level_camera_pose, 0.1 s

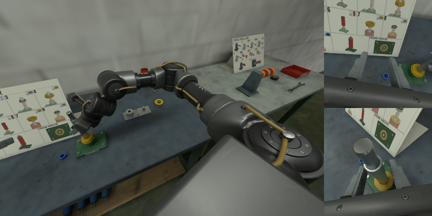R -359 418 324, -75 66 7, 9 0 100, 46. L -523 354 206, -21 56 80, 97 0 25, 41. Base. Head -39 44. Camera 567, 0 69 72, 100 0 0
R410605331425566507509500600046 L369588302479556580597500525041 B500500500 E500500

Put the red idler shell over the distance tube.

R410605331426566507509500600050
